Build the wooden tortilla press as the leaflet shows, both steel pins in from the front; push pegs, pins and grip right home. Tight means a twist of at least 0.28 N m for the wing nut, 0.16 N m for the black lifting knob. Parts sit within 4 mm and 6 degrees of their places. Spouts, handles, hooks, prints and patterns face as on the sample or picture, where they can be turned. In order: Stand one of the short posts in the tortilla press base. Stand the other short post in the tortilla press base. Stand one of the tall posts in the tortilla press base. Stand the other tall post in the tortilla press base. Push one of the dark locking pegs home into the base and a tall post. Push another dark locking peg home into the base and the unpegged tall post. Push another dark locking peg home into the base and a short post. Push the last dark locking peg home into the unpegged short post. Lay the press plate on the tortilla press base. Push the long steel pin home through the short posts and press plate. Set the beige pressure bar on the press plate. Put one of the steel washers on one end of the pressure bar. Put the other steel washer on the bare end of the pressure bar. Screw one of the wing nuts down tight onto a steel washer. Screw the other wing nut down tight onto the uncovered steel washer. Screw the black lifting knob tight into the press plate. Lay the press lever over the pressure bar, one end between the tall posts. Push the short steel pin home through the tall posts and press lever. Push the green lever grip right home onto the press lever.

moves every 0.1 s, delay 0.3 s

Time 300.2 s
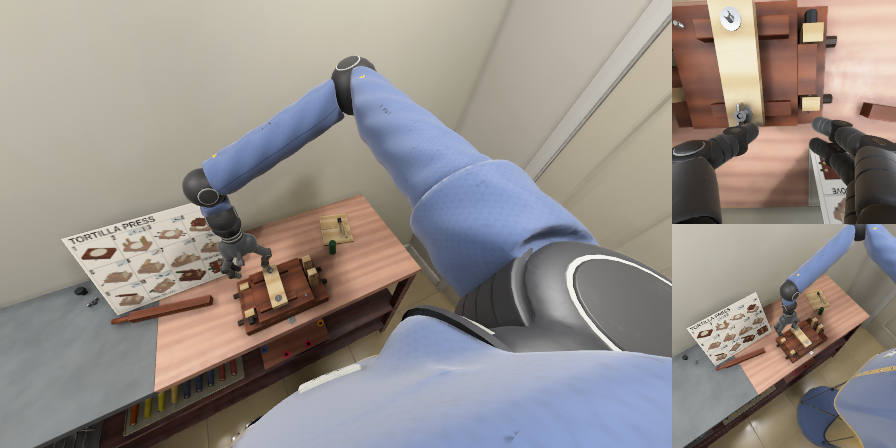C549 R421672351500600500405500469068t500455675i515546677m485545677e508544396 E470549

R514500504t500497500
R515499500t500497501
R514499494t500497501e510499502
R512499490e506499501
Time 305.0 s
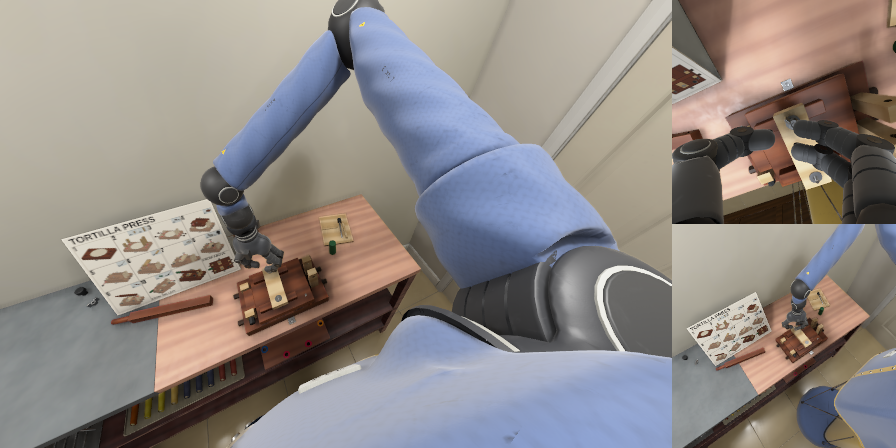C549 R432669350500600500600500503019t500478658i515520660m485520660e508519392 E470549

R505499499500472500500
R503499498500475499500
R502499498500480499500
R501499499500485500500e507505503
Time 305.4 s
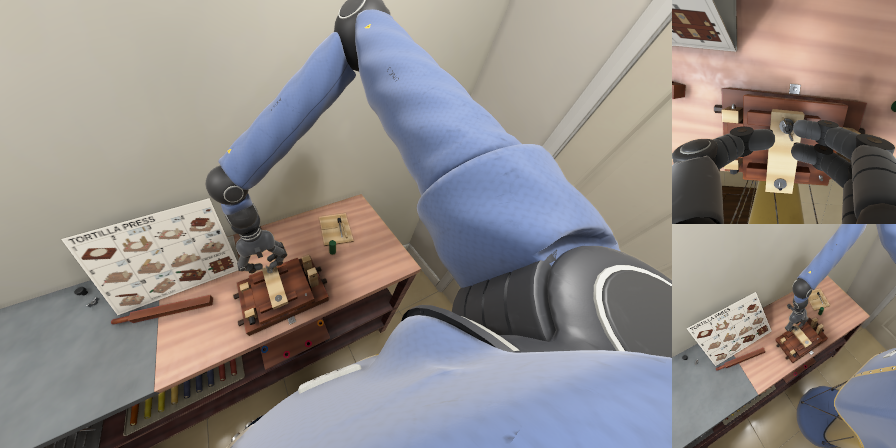C549 R435669351500600500590500544019t500478658i515520660m485520660e511520393 E470549

R501499499500492500500t500502499i500499499m500499499
R501499499500497500500t500502500i500499500m500499500
Rt500502499i500498499m500498499
Rt500504498i500496499m500496499
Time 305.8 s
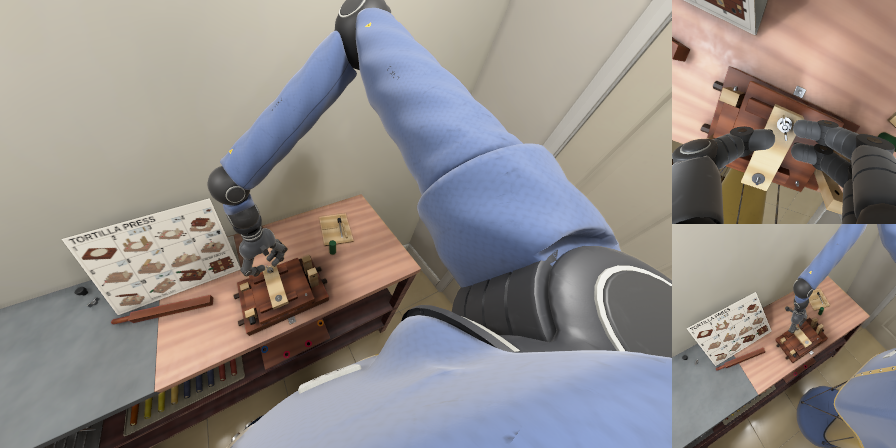C549 R436670351500600501570499571019t500478658i515520660m485520660e511519393 E470549

Rt500506497i500495498m500495498
Rt500500501i500500501m500500501
R500499499500499500500t500497503i500502502m500502502
R500499499499493500500
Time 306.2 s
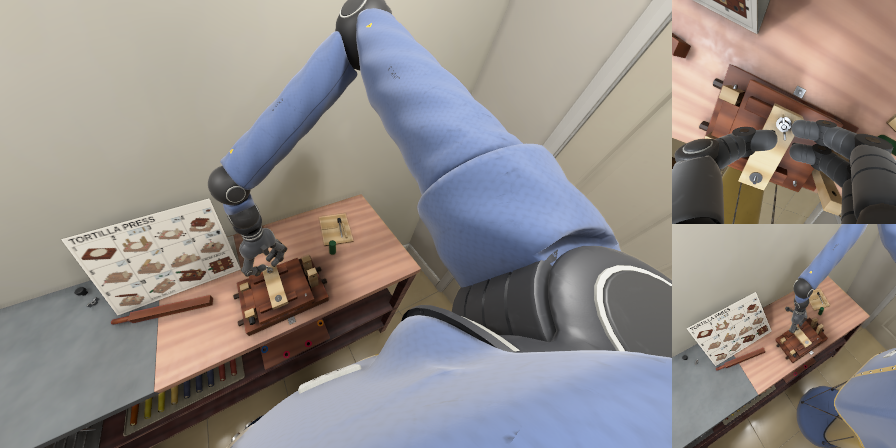C549 R436670351500600501569499572013t500482657i515517659m485517659e511519393 E470549

R499500498499488500500t500498501
R499505498500491500500i500501500m500501500
R499511498
R499514497
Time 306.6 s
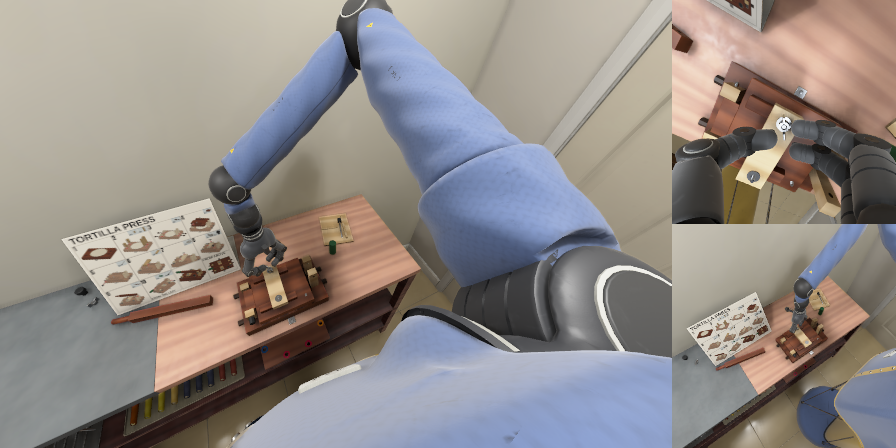C549 R436670351500600500563500577015t500480659i515518660m485518660e512519393 E470549

R499514497e503523505
R499509499e509525507
R500505499e510520506
Re506511503
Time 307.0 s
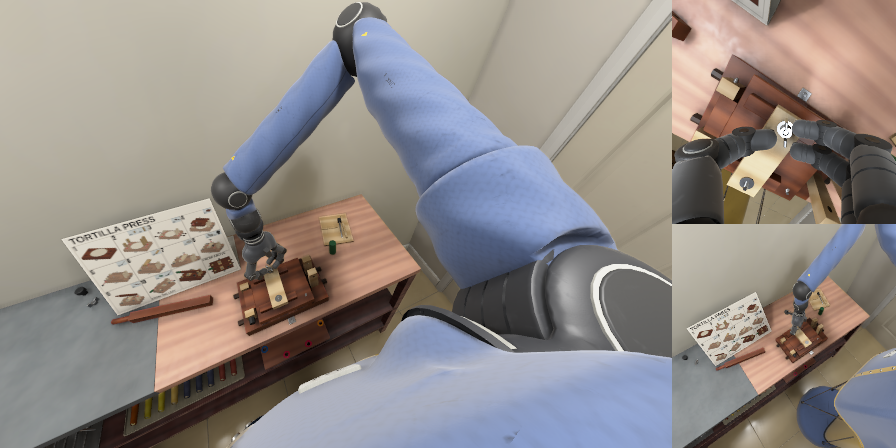C549 R436675350500600500559500581016t500480659i515518660m485518660e510523394 E470549

hold
hold
Rt500505500i500496500m500496500
Ri500495500m500495500
